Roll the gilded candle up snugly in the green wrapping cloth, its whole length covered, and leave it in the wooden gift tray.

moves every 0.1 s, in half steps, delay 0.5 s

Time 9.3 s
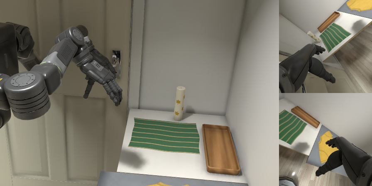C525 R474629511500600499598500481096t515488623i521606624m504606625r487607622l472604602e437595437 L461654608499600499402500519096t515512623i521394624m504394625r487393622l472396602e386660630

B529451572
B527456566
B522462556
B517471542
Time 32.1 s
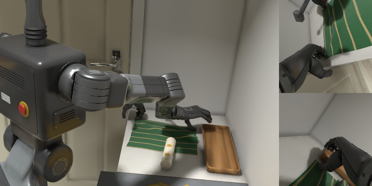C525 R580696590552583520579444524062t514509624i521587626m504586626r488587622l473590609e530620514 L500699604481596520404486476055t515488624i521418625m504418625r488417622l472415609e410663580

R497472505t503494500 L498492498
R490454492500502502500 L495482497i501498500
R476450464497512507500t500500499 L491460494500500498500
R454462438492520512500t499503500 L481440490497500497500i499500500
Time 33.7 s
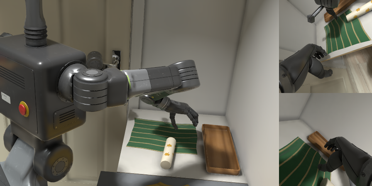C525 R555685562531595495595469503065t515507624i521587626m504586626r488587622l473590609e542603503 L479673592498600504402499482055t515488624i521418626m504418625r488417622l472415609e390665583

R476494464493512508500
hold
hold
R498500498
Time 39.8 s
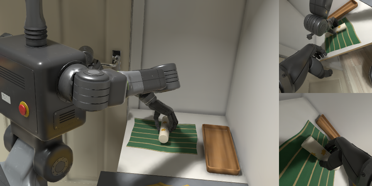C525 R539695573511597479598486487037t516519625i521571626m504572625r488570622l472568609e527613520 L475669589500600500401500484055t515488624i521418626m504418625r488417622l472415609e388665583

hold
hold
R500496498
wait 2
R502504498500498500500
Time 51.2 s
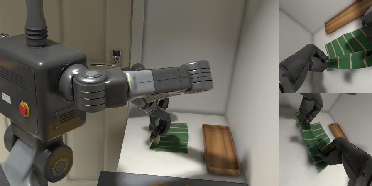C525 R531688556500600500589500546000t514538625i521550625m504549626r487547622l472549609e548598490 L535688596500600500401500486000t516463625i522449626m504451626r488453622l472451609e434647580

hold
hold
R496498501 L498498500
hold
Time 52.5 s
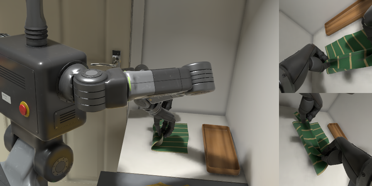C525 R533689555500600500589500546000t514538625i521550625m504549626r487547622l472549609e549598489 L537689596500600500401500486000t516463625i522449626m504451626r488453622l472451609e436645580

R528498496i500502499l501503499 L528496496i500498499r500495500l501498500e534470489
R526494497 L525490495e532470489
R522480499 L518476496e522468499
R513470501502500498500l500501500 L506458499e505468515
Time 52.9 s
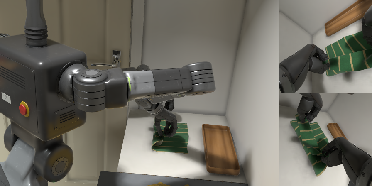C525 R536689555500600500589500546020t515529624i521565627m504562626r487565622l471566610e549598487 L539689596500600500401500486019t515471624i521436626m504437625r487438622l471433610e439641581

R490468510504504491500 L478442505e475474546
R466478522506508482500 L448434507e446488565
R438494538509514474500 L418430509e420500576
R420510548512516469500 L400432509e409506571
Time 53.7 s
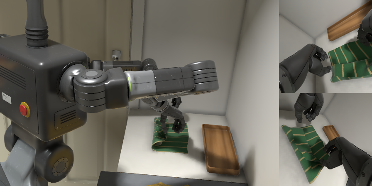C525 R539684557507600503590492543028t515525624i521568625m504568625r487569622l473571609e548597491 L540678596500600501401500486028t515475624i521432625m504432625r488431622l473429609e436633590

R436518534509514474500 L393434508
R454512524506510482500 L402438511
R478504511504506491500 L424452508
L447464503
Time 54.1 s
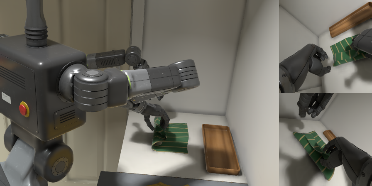C525 R524688567530595509590469531028t515525624i521569625m504568625r487569622l473571609e533609513 L521666598501600501401501486028t515475624i521432625m504432625r488431622l473429609e418634601

L473480500
hold
hold
hold
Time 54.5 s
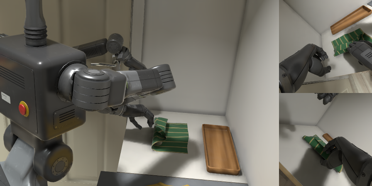C525 R513691574545589511586454521028t515525624i521569625m504568625r487569622l473571609e520617524 L501654600501600500401501486028t515475624i521432625m504432625r488431622l473429609e403632607

hold
hold
R501498496 L501498496
R503498495
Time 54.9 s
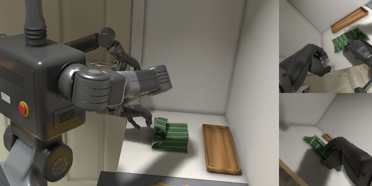C525 R513691574545588511586453521028t515525624i521569625m504568625r487569622l473571609e520617524 L496651600500600500401500486028t515475624i521432625m504432625r488431622l473429609e400631608

hold
hold
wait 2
Rt515506500i501511501m500505501r500501500
Rt539524492i502536497m500526504r499512502l499504500
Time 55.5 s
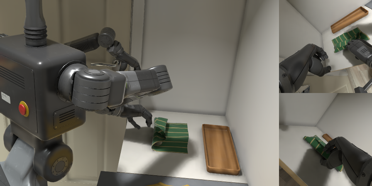C525 R513691574545588511586453521028t515525624i521569625m504568625r487569622l473571609e521617524 L496651600500600500401500486028t515475624i521432625m504432625r488431622l473429609e400631608

Rt550543477i504556486m500557496r498534501l494520498
Rt536557462i505559473m500569482r496559488l490536490
Rt503559455i503537478m501554475r497556479l490542480
Rt486540469i501515488m501526483r498536481
Rt487519486i501507493m501510491l497515487
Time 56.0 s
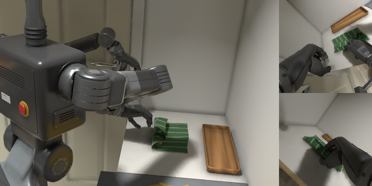C525 R513691574545588511586453521033t532532624i522582626m504576628r487572622l472572609e521617524 L496651600500600500401500486028t515475624i521432625m504432625r488431622l473429609e400631608

Rt493506496m500505495r499509491l499507493
R502500498t498501500m500504496 L502496498
R502512498
R502530498t501499501
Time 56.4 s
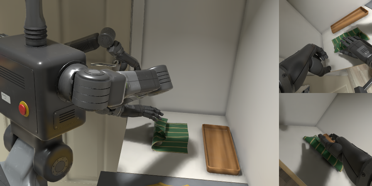C525 R513691574545588511586453521030t563599577i526639602m504648607r483636606l461616593e521617524 L496651600500600500401500486028t515475624i521432625m504432625r488431622l473429609e400631608

R499554496t501500500
R497570497t500500499e481556496
R499572496t499501500e481560490
R503560495t497501500e488556484 L499498496
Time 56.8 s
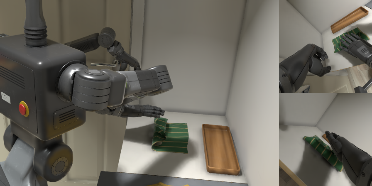C525 R514692574545588511586453521029t555604574i527643597m505653602r482644598l460623586e521617523 L497651600500600500401500486028t515475624i521432625m504432625r488431622l473429609e400631608

R515536495t494502500e501532484
R531522491t497501500
R553508491t501500500
R573504489l500499501
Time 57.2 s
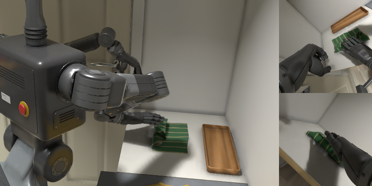C525 R513704573545588511586453521030t557603574i527643597m505653602r482645598l460623586e517626523 L497651600500600500401500486028t515475624i521432625m504432625r488431622l473429609e401631608

R585502488t503499500i499497503
R589500487l500498501
R589496487l500499500
R589494487l500500499
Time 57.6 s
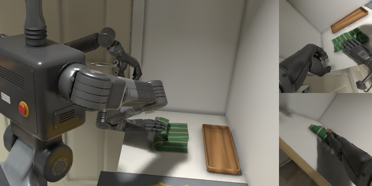C525 R518709573546588511585452521030t553605574i527646594m505653602r482645597l460624584e519630520 L496651600500600500401500486028t515475624i521432625m504432625r488431622l473429609e400631608

R589494485i500501500l500501500
R589496485l500500501
R589498487t500499502l500500501
R589500487i501501499
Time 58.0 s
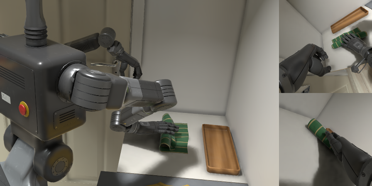C525 R535710571545588511586453521029t556604574i526643597m505653602r482645598l460622586e527626515 L497651600500600500401500486028t515475624i521432625m504432625r488431622l473429609e400631608

R589502487t501498503i501501498l500500499
R587502488
R589504485t502498502
R589504487i500501498
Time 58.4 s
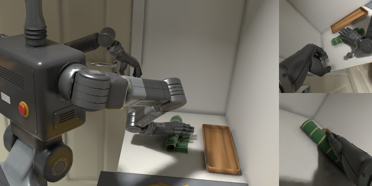C525 R551708569546588512586453520028t555605573i526644597m505653602r482645598l460623586e534622509 L497651600500600500401500486028t515475624i521432625m504432625r488431622l473429609e400631608

R585504488t502499500
R577502488
R561502491t500500499i500502497
R543496493t499501499
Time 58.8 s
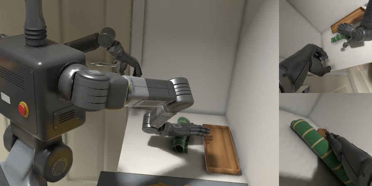C525 R568708567545588512586453520030t556603575i527642599m505653602r482645597l460622585e538620503 L497651600500600500401500486028t515475624i521432625m504432625r488431622l473429609e400631608

R526486497t498501499
R510474498
R490458502500506502500
R469442507499514506500
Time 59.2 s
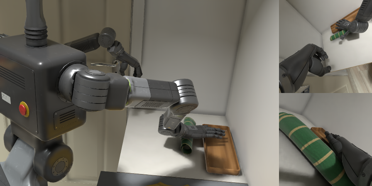C525 R583709564545589511586454521030t557603575i527641600m505653602r482645597l460622585e540620500 L497651600500600500401500486028t515475624i521432625m504432625r488431622l473429609e400631608

R443430512499524513500
R426424516497534515500
R414424518497538517500
R414428518498538519500
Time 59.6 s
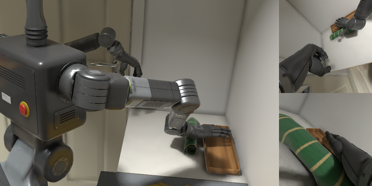C525 R586705564545589511586454520029t555604575i527641600m505653602r482645597l460622585e542618499 L497651600500600500401500486028t515475624i521432625m504432625r488431622l473429609e400631608

R432442515499530515500
R451458508498522511500
R474478503499512506500
R488490501
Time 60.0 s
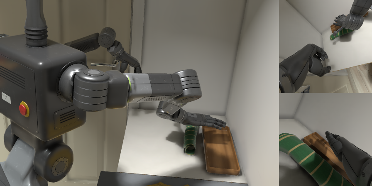C525 R574692567538592502592462503029t555604575i527641600m505653602r482645597l460622585e541609503 L497651600500600500401500486028t515475624i521432625m504432625r488431622l473429609e400631608

hold
hold
Ri500499500
Rt511493504i499495505m500498502r500499502
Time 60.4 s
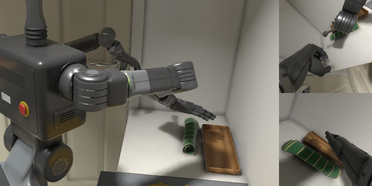C525 R564684569531595496594469488029t555604575i527641600m505653602r482645597l460622585e539605507 L497651600500600500401500486028t515475624i521432625m504432625r488431622l473429609e400631608

Rt523468520i499485513m501487511r501480515l500492508
Rt514438538i498479516m501471519r504428519l505462520
Rt480414545i499478514m502464519r507401485l515426503
Rt442413530i499482509m501467512r506423455l517427470
Rt446443513r504466450l506456458
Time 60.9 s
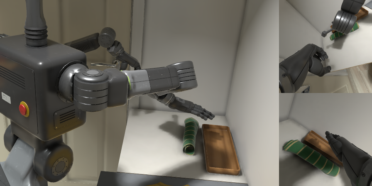C525 R563684569530595496594469488028t555603575i526639602m505653602r482645597l460622585e539605507 L497651600500600500401500486028t515475624i521432625m504432625r488431622l473429609e400631608

Rt466470499l506489472
Rt487490497l504500492
Rr500500498l502501496
hold
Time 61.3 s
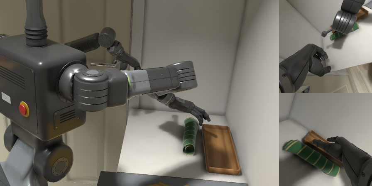C525 R563684569531595496594469488070t563532619i524614621m506620623r488555605l473564600e539605507 L497651600500600500401500486028t515475624i521432625m504432625r488431622l473429609e400631608

Rt499499500l501500498
Rl500500499
Rt500506502i500495502m500498500
R500500498t500505502i500490502m500495500
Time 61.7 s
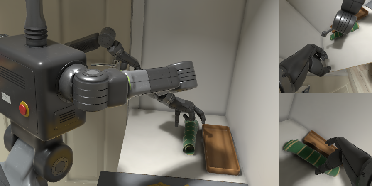C525 R563684569531595496594469488096t517489623i524606624m506607626r490540566l478538563e539605507 L497651600500600500401500486028t515475624i521432625m504432625r488431622l473429609e400631608

R500506498500502500500t500506501i500492501
R499514496500504500500t500505500m500496500
R499520496500506500500t500504500i500497500m500496500
R499522496500506500500t500504500i500496500m500495500
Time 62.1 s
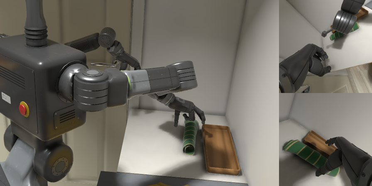C525 R563684569531595496594469488096t515488623i524606624m506607626r490540566l479539560e539605507 L497651600500600500401500486028t515475624i521432625m504432625r488431622l473429609e400631608

R499522496500506500500t500505500i500495500m500495500
R499522496m500495500
R501522496t500504500i500496500m500495500
R505522497500502500500t500504500i500496500m500495500
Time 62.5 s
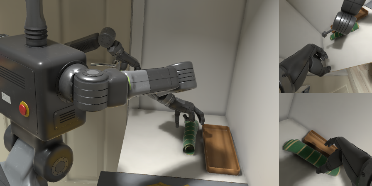C525 R563686569530595496594469487088t515496624i524597625m506601625r490540566l478539560e538607508 L497651600500600500401500486028t515475624i521432625m504432625r488431622l473429609e400631608

R507524496t500504500i500496500m500495500
R507524496t500504500i500496500m500495500
R507522496t500504500i500496500m500495500
R505518497t500504500i500495500m500495500
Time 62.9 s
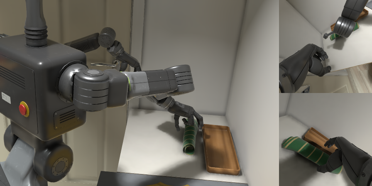C525 R563691568530595495594469484076t515502625i524591626m506594625r490540566l478539560e537610509 L497651600500600500401500486028t515475624i521432625m504432625r488431622l473429609e400631608

R503514497t500504500i500496500m500495500
R502508498t500504500i500495500m500495500
R502502498t500504500i500495500m500495500
Rt500504500i500495500m500495500
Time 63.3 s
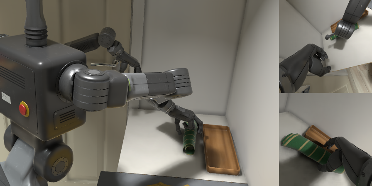C525 R565695568530595494594470483067t515506625i524587626m506589625r490540566l478539560e536614509 L497651600500600500401500486028t515475624i521432625m504432625r488431622l473429609e400631608

Rt500504500i500495500m500495500
Rt500504500i500495500m500495500
Rt500504500i500495500m500495500
Rt500504500i500494500m500495500
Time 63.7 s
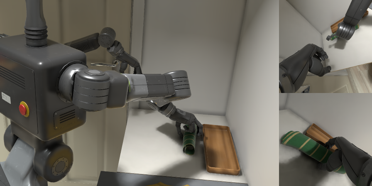C525 R566698567530595494594470483057t515510625i524581626m506583625r490540566l478539560e535615510 L497651600500600500401500486028t515475624i521432625m504432625r488431622l473429609e400631608

Rt500504500i500494500m500495500
Rt500505500i500494500m500495500
Ri500493500m500494500
Rt500501499i500492499m500494499
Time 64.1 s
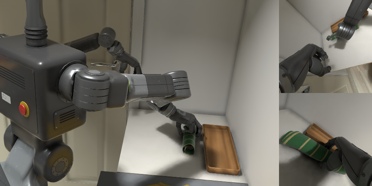C525 R566698567530595494594469483046t515515625i524575626m506576625r490540566l478539560e535615510 L497651600500600500401500486028t515475624i521432625m504432625r488431622l473429609e400631608

Ri499497499m500493499
R500494498t500509499i499494498m500496498
R500484498t501520497i498491497m500493497r500501498l501500498
R503468497t502529495i498486497m500489496r500500497
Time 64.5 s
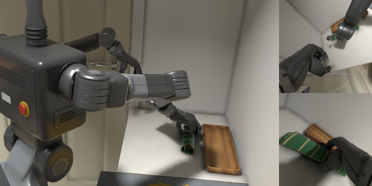C525 R566698567530595494594469483042t515515625i524572626m506572626r490540566l478539560e535615510 L497651600500600500401500486028t515475624i521432625m504432625r488431622l473429609e400631608

R509448496t502531494i498486496m500489496r500500497l501500497
R517440486500498500500r500500497
R530444475500496500500r500500497l501500497
R544456458500494500500r500500497
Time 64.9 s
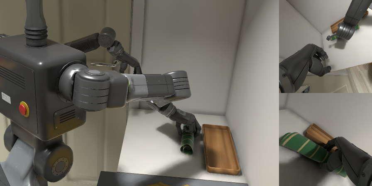C525 R566698567530595494594470483042t515512624i524569626m506569626r490540566l478539560e535615509 L497651600500600500401500486028t515475624i521432625m504432625r488431622l473429609e400631608

R558470445500494500500r500500497l500500498
R566480437500492500500r500501497l500500498
R570486436502492500500l500500498 L500498498
R571488442502494500500r500501498l500501498
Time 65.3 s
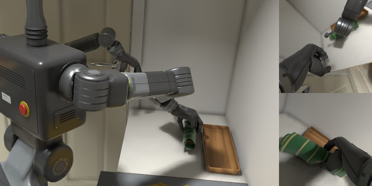C525 R568689566530595494594470484041t514513625i524569626m506569625r490540562l479539556e539608505 L497651600500600500401500486028t515475624i521432625m504432625r488431622l473429609e400631608

R572496452500496500500m499488496
R569500469r499501499l500501499
R568506482500498498500i499485496l500501499
R557508490r500501499
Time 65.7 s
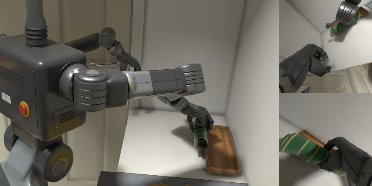C525 R579684556530595496594469488041t514513625i524569626m506569625r490540559l479539553e547603493 L497651600500600500401500486028t515475624i521432625m504432625r488431622l473429609e400631608

R541506493r500501499l500501499
R522502497r500501499
R508498498r500501499
hold
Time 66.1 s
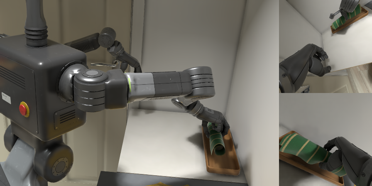C525 R593684548530595497595470490041t514513625i523569626m506569625r490541557l478540552e549603486 L497651600500600500401500486028t515475624i521432625m504432625r488431622l473429609e400631608

hold
hold
hold
hold
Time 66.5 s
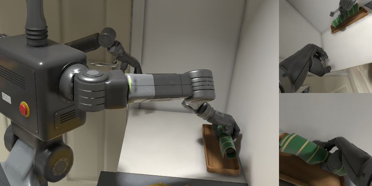C525 R601686547531595497595469491041t514513625i525568626m506569625r490542556l478542551e549604486 L497651600500600500401500486028t515475624i521432625m504432625r488431622l473429609e400631608

R494496501
hold
hold
hold
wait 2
